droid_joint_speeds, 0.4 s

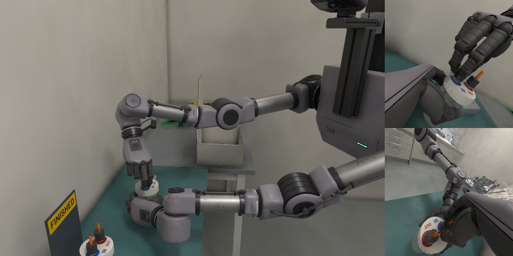R joints 76 -1 29 38 -107 -87, 667 -164 144, 0 0 -100, -16 99 0, 25, tips 15 26 124, 22 66 125, 5 67 125, -11 40 66, -27 37 59. L joints 50 -20 39 61 -54 0, 659 -180 73, -27 -92 -28, -96 28 -1, 56, tips 16 -13 124, 24 -83 125, 5 -85 125, -14 -84 122, -34 -77 109. Torso joints 406. Base. Camera 732 624 594, -25 -91 -33, -96 27 0

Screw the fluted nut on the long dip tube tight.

[-0.11, 0.01, 0.24, 0.02, -0.04, 0.14, 0.84, 0.000, 0.007, 0.000, -0.001, -0.003, 0.001, 0.000, -0.012, 0.000, 0.000, 0.000, 0.000, 0.000, 0.000, 0.000, 0.00, 0.00, 0.00, 0.00, 0.00, 0.00, 0.57, 0.000, 0.000, 0.000, 0.000, 0.000, 0.000, 0.000, 0.000, 0.002, 0.000, 0.000, 0.000, 0.000, 0.000, 0.000, 0.000, 0.000, 0.000, 0.000]
